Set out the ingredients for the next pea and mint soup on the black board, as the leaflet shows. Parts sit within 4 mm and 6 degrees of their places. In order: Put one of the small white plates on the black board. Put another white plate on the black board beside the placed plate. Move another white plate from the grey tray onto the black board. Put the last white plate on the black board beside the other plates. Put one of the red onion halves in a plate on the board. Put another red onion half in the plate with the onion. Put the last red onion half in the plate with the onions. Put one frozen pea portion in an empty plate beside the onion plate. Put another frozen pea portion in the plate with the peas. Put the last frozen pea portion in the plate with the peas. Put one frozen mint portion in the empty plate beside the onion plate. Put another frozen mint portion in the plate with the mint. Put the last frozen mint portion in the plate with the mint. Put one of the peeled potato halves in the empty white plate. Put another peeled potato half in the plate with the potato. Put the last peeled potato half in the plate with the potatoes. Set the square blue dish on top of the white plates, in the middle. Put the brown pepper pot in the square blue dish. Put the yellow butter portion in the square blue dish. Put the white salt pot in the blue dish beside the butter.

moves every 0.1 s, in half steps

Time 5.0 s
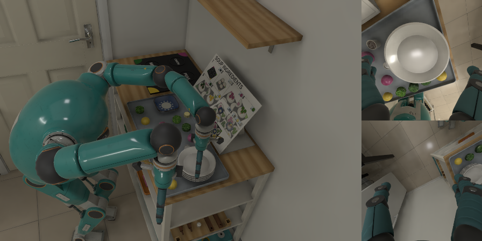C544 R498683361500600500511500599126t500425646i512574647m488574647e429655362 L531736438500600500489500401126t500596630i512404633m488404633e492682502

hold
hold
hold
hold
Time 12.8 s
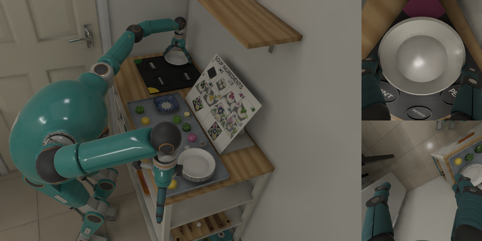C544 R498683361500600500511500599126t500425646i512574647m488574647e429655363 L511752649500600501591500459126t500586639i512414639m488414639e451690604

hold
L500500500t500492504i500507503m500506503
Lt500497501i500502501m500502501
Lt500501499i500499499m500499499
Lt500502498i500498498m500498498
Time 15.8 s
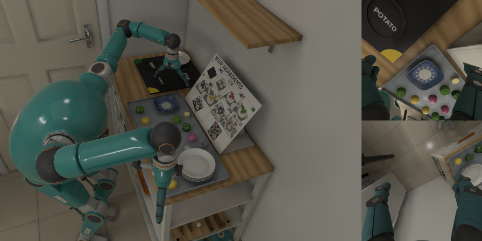C544 R498683361500600500511500599126t500425646i512574647m488574647e429655363 L501735563501600501592500460126t500593634i512408635m488408635e439685606

L504502387
L510500387
L518500390e582476458
L526500393e585474448
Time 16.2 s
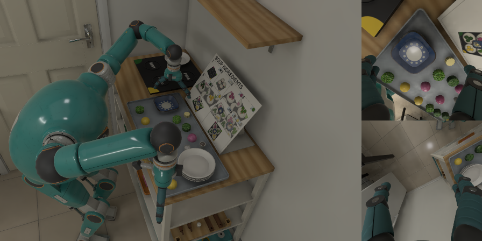C544 R498683361500600500511500599126t500425646i512574647m488574647e429655363 L503735540500600501592500460126t500593634i512408635m488408635e455682599

L530498392498500499500
L531502390
L532500393
L532500393
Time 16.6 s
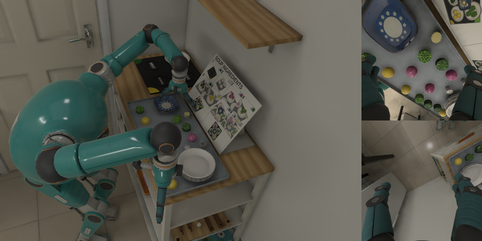C544 R498683361500600500511500599126t500425646i512574647m488574647e429654363 L510735516500600501592500460126t500593634i512408635m488408635e474679585

L532500393498500499500e566486417
L532500393e560486410
L532500393e554492408
L531500394e549498405
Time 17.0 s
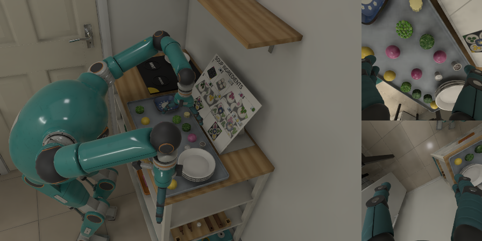C544 R498683361500600500511500599126t500425646i512574647m488574647e429655363 L515735496500600500592500460126t500593634i512408635m488408635e487676565

L531500394e541500402
L532500393e534500398
L532500393
L531500394
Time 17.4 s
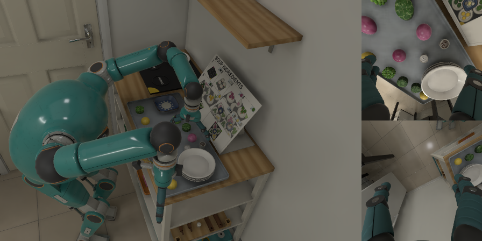C544 R498683361500600500511500599126t500425646i512574647m488574647e429654363 L523735470500600501592500460126t500593634i512408635m488408635e495677542

L531502394
L531500396
L528500404
L524502417
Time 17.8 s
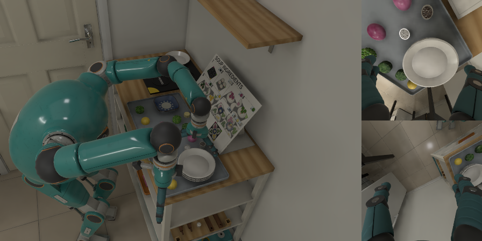C544 R498683361500600500511500599126t500425646i512574647m488574647e429654363 L529735449500600501592500460126t500593634i512408635m488408635e496680518

L519506437
L515508456
L508506477
hold
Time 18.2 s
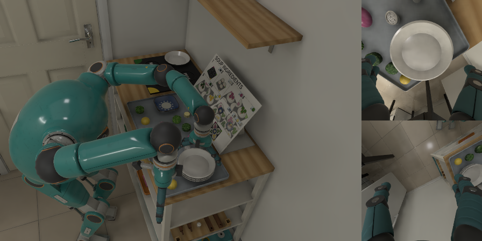C544 R498683361500600500511500599126t500425646i512574647m488574647e429654363 L531737440500600500592500460126t500593634i512408635m488408635e494683505

hold
hold
L501516503t500504497i500496498m500496498
L501534504
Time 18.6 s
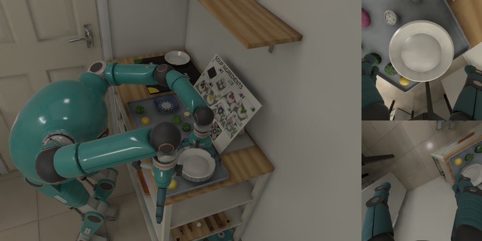C544 R498683361500600500511500599126t500425646i512574647m488574647e429654363 L531739441500600500592500460126t500594632i512406634m488406634e494683506

L500544506
L499542504498502499500
L499536502
L500526500
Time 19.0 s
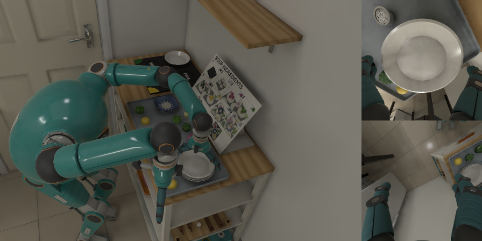C544 R498683361500600500511500599126t500425646i512574647m488574647e429654363 L531747442501600499591499459126t500596631i512404633m488404633e496687508

L500516500
hold
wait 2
Lt500491507i500508505m500508505
Lt500488510i500512508m500511508
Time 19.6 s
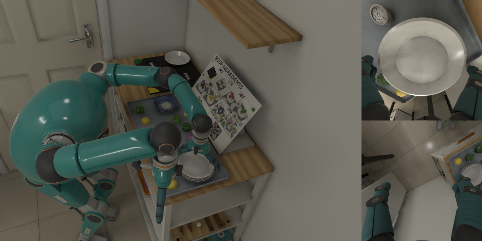C544 R498683361500600500511500599126t500425646i512574647m488574647e429654363 L531748442501600499591499459126t500595632i512405634m488406634e496688508

Lt500488509m500511507
Lt500492505i500511507m500508505
Lt500495502i500502501m500504502
Lt500492504i500504502m500507503
Lt500487506i500507503m500510504
Lt500486507i500509504m500510505
L500498500
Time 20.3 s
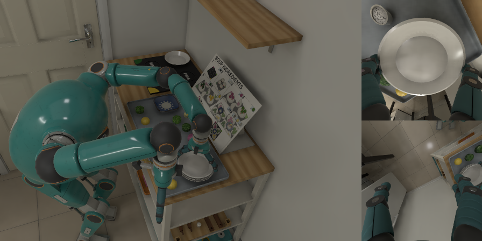C544 R498683361500600500511500599126t500425646i512574647m488574647e429654363 L531748442501600499591499459126t500587638i512414639m488414639e496688508

L500496500
L500494500m500510505
L500490500
L500486500
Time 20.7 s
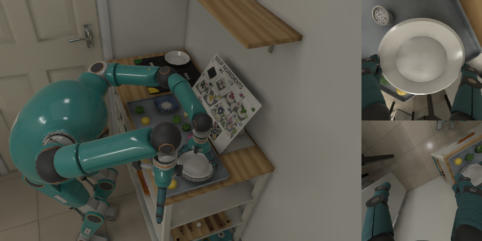C544 R498683361500600500511500599126t500425646i512574647m488574647e429654363 L531747442501600499591499459126t500586639i512414639m488414639e496688508

L500482500
L500474500
L499460502
L493452521
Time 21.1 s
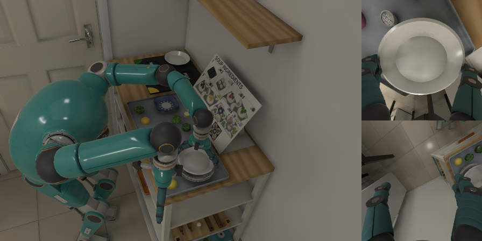C544 R498683361500600500511500599126t500425646i512574647m488574647e429654363 L531740442501600499591499459126t500586639i512414639m488414639e495685508

L483454556
L476468585
L473482601e502472613
L469494606501500503500e495480614
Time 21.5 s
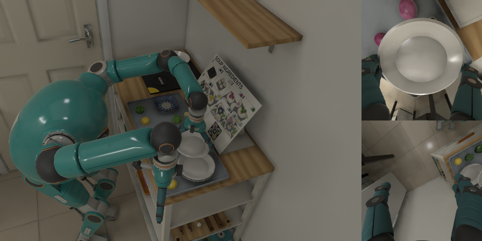C544 R498683361500600500511500599126t500425646i512574647m488574647e429654363 L527735458501600499591499459126t500586639i512414639m488414639e497679527

L466498607e488486612
L468498607e480488609
L470498608
L468498607
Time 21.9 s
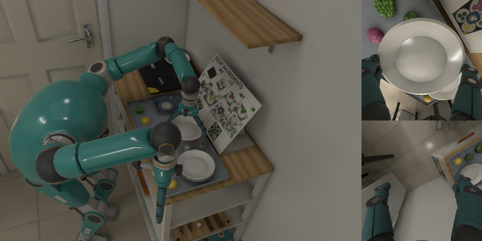C544 R498683361500600500511500599126t500425646i512574647m488574647e429654363 L519735484500600499591499459126t500586639i512414639m488414639e493676551

L469500606
L469498606
L469498606
L468498607
